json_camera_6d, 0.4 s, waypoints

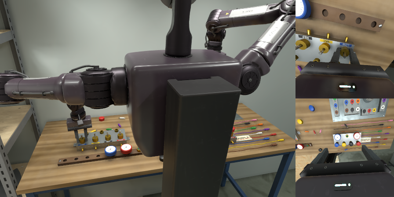R 316 -110 1021, -1 91 42, 98 -8 19, 110. L -330 205 1017, -1 91 42, -95 13 -29, 29. Base. Camera 673, 1 -91 -42
{"right": {"position": [0.316, -0.110, 1.021], "rotation": [-0.209, -0.413, 0.887, 0.978, -0.081, 0.193], "gripper": 0.110}, "left": {"position": [-0.330, 0.205, 1.017], "rotation": [0.314, 0.405, -0.859, -0.949, 0.126, -0.288], "gripper": 0.029}, "base": [0.000, 0.000, 0.000]}

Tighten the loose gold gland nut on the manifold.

{"right": {"position": [0.316, -0.110, 1.021], "rotation": [-0.209, -0.413, 0.886, 0.978, -0.080, 0.193], "gripper": 0.110}, "left": {"position": [-0.331, 0.205, 1.018], "rotation": [-0.202, 0.411, -0.889, -0.979, -0.092, 0.180], "gripper": 0.023}, "base": [0.000, 0.000, 0.000]}
